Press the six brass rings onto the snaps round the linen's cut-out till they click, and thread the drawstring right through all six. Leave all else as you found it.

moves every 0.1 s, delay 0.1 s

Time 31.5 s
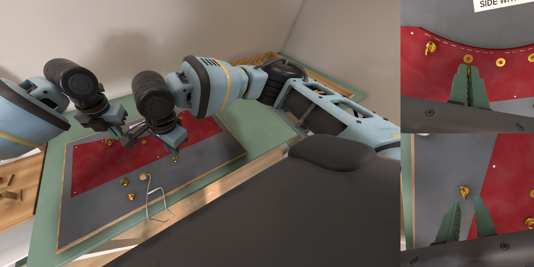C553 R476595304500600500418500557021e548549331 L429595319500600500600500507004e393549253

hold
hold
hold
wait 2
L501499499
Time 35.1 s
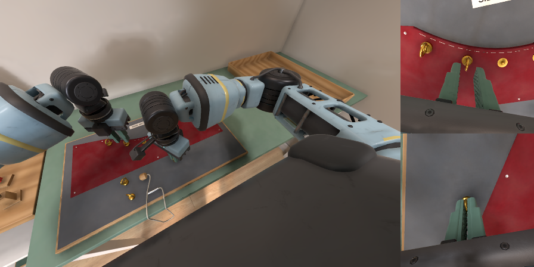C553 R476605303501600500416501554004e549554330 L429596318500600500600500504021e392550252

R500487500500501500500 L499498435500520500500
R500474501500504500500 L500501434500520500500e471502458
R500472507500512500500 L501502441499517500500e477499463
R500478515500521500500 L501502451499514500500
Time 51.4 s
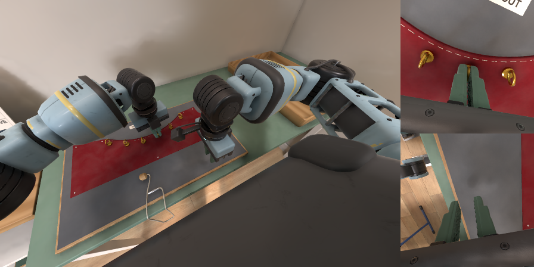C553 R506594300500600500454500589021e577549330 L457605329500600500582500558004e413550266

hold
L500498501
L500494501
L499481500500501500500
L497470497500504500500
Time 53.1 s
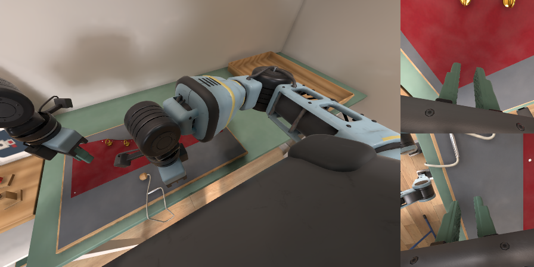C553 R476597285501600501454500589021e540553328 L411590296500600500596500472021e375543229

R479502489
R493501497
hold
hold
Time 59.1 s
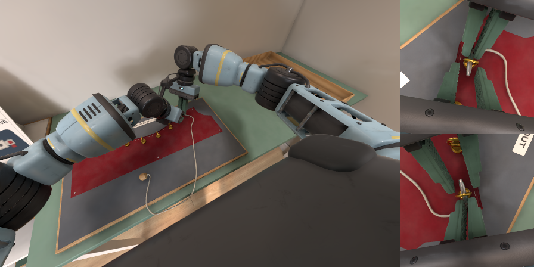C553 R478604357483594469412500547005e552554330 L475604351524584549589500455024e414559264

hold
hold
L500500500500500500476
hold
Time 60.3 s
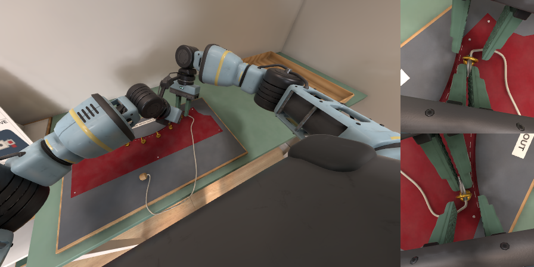C553 R478604356483593466411500547032e551554330 L474604350525584549589500454005e413559264

R495491491494503503500e503497501 L494494490500503500500
R494490488492504504500 L494491491500504500500
R493491487492504505500 L493490492500504500500
R494493489494503504500 L495491494499504500500
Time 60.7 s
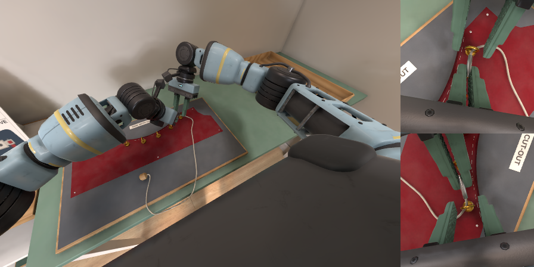C553 R476600352477588459414500550032e552553330 L472601346527584548587501451005e408558262

R497496493495502503500 L497493497
R498498497 L500496499500501500500
hold
L500499500
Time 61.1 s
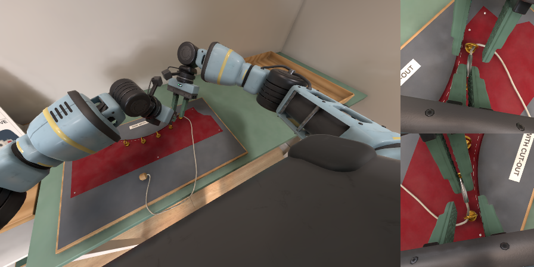C553 R474598350472585455415500553032e554555330 L471598344528584546585500448005e406557261

hold
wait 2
R500500499500500500486
R500500498500500500468
R500500498
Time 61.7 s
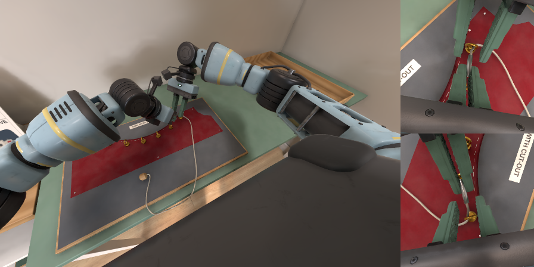C553 R474598349472585455415500552018e553555330 L471598344528584546585500448005e406557261

hold
hold
L499501501500500500527
hold
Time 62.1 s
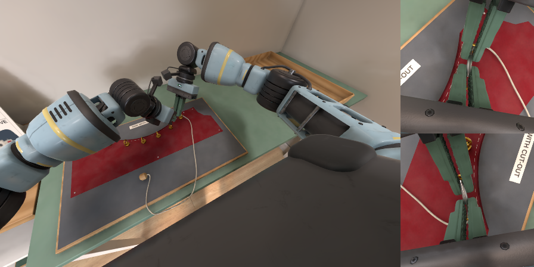C553 R474598349472585455415500553005e554555330 L471598344528584546585500448005e406557261

R500502500501500499500 L500502499
R500504500505501496500 L498502495500502500500
R500505499510502493500 L494503491500505500500
R500507498515502491500 L492505489500507500500
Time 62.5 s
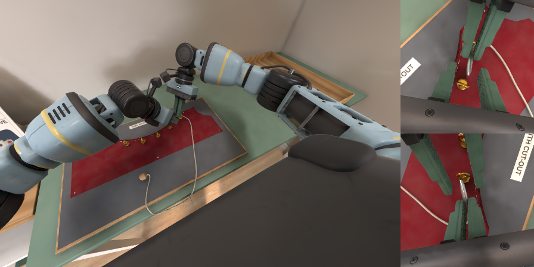C553 R474600349475588460415501553005e554555330 L470599343529584546584500446032e405557260

R499509497516502490500 L492508488500507500500
R499509497515502490500 L492510488500506499500
R499507496512502492500 L494510491500505500500
R497505493505504497500 L496508495500503500500
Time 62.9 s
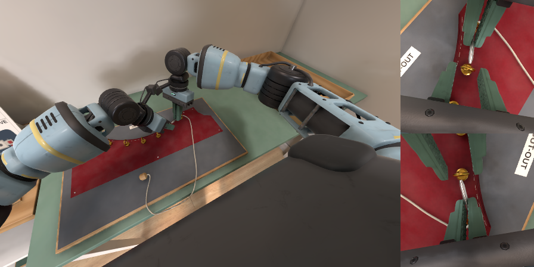C553 R474603348488597482417500556005e554552331 L466602338534584543579500438032e400560256

R495504491497505502500 L498506497500502500492
R494503490492506505500 L499504499
R493501489491506507500
R495501492492504507500
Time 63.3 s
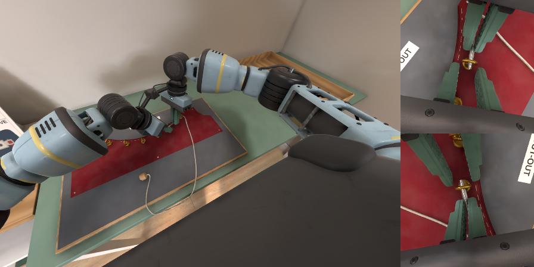C553 R472604344483596478422500562005e554554330 L466605337535584542577500436024e399561254

R497500495494502505500
R498500498496500503500
hold
R500500500500500500500
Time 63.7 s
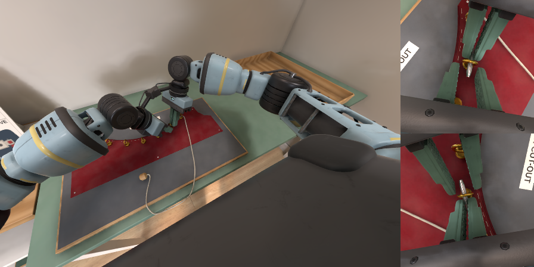C553 R470605342476593471423500564005e556557330 L466605337535584542577500436024e399561254

hold
hold
L500500500500500500476
hold
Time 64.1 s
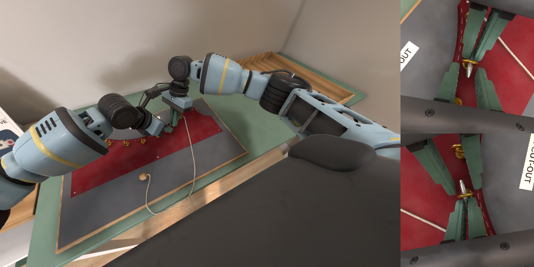C553 R470605342476593472423500564005e556557330 L466604337535584542577500436024e399561254

hold
hold
R500500499500500500527
L499500500e498496500
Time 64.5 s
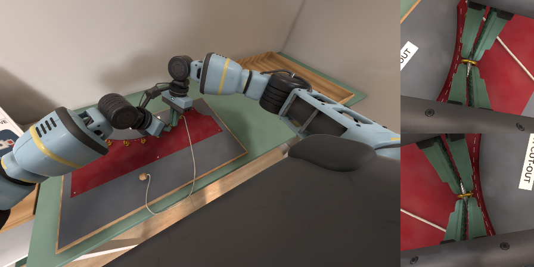C553 R470605342476593472424500564005e556557330 L466604337535584542577500436005e399561254

Re500496501 L499499499
R500498500 L497498495
R499495499500501500500 L495498493
R496493495500503500500 L493497492500502500500
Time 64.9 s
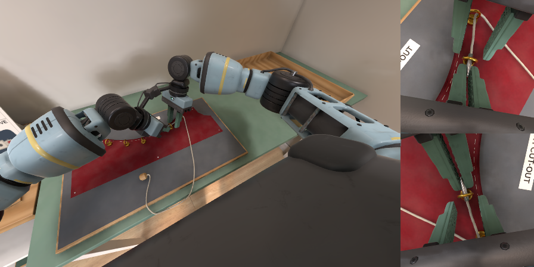C553 R470604342476593472424500565032e556556330 L465604336535584542577500436005e398560254

R493491493500504500500 L492495491500504500500
R490491491499505500500 L492492492500506500500
R489491489499506500500 L492489494499507500500
R491493491500505500500 L494489497499506500500
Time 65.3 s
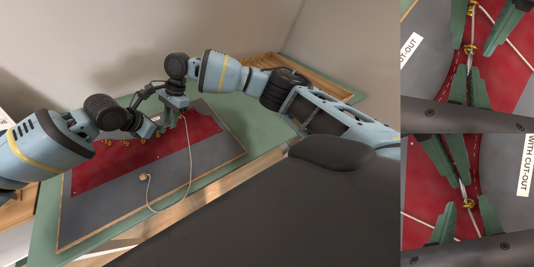C553 R467600338474593473428500570032e556555330 L461601332537584540572500431005e394559251

R494495494500504500500 L496492499500504500500
L498496499
hold
hold
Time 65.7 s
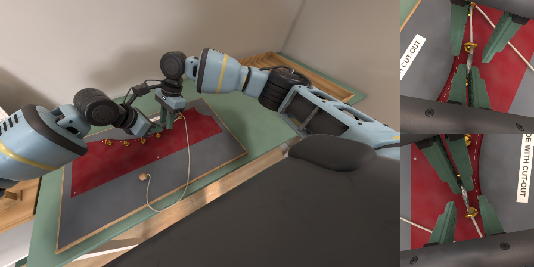C553 R465599336473593474432500573032e555555330 L460598332539584537569500427005e393557250

hold
R500500500500500500468
hold
hold
hold
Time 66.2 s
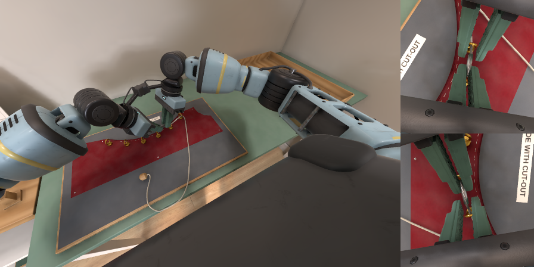C553 R465599336473593474432500573007e555555330 L460598332539584537569500427005e393557250

hold
hold
R500501500 L500501500500500500527
hold
R500503500502500498500 L498502499500501500500
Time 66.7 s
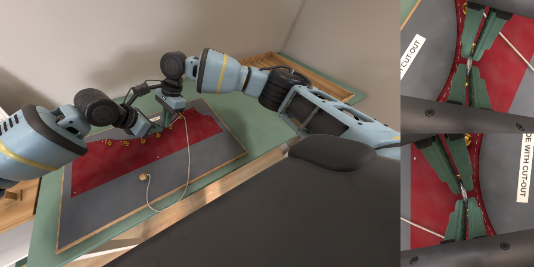C553 R465599336473593474432500573005e555555330 L460599332539584538569500427013e393558250

R500504500504501496500 L495502496500503500500
R500505499506502493500 L492504494500506500500
R501507499508502491500 L491506493500507500500
R500508499508502491500 L490508493500507500500
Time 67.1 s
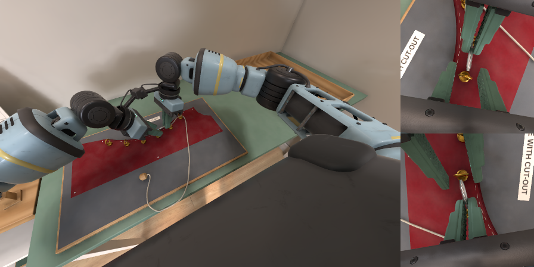C553 R465601336480596481433500574005e553554330 L457600330542584535564500423032e391558248

R500508499507502492500 L492509493500506500500
R498507497504503496500 L495509495500504500500
R494506493499504502500 L497507498500502500500
R492504491494506507500 L499504500500501500492
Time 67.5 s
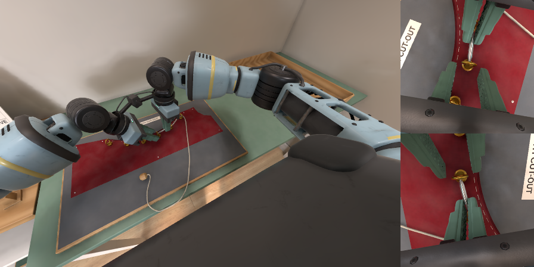C553 R464604335487599489436500577005e548552330 L454604327544584532558500419032e390560246

R491502491492507510500 L500502500
R491501492493505510500
R493500495494502508500e507505500
R496500498496501505500
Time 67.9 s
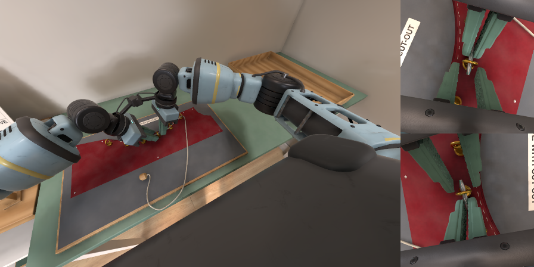C553 R460605331473594481442500582005e551557329 L454604327544584532558500418024e389561245

hold
R500500499500500501500
R500500500
hold
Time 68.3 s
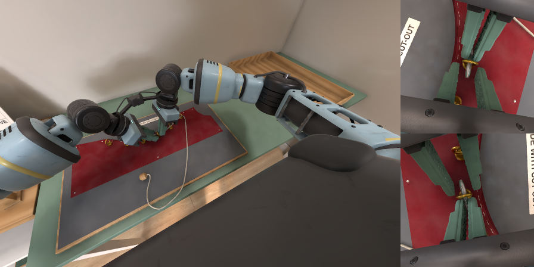C553 R460605331470593479443500582005e553558330 L454604327544584532558500418024e389561245

hold
L500500500500500500476
hold
hold
hold
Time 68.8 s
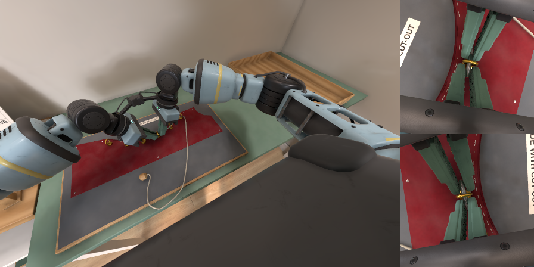C553 R460605331470593479443500582005e553558330 L454604327544584532558500418006e389561245

R500500500499500500527
L499500499
R500500500500500500500
R499498499 L497499497
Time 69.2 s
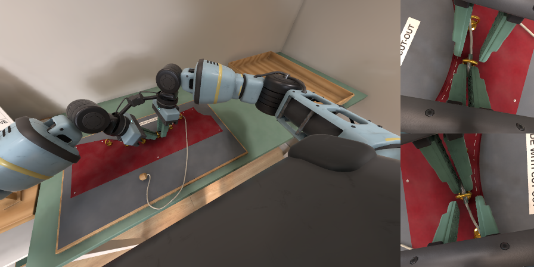C553 R460605331470593478443500582032e553558329 L454604327544584532558500418005e389561245

R498496499500501500500 L495498496
R495493497500503500500 L492497495500502500500
R492491495500505500500 L490496494500505500500
R489490493500507500500 L489492495500507500500
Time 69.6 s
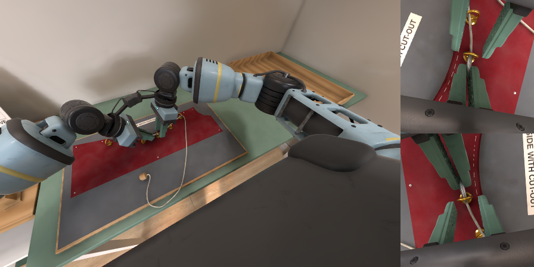C553 R458603330469593480445500584032e552557330 L451603325545584531556500417005e388561243

R487491492500508500500 L490489497500508500500
R489493493500506500500 L492489499500507500500
R492496495500504500500 L495492499500505500500
L498495500e499494501
